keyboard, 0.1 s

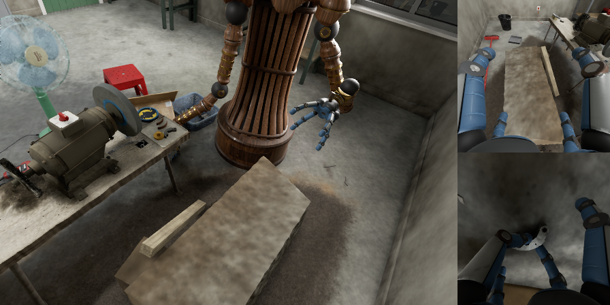R -271 1446 1309, -2 100 -7, -100 -1 9, 16, tips 0 -18 178, 115 0 177, 1 18 178, -116 0 177. L 430 716 870, -67 50 -56, -71 -66 25, 195, tips 0 110 179, 110 0 179, 0 -110 179, -110 0 179. Base. Camera 1474, 8 72 69, 99 -11 0

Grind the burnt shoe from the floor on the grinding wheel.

R> d12 w2 q3 x15
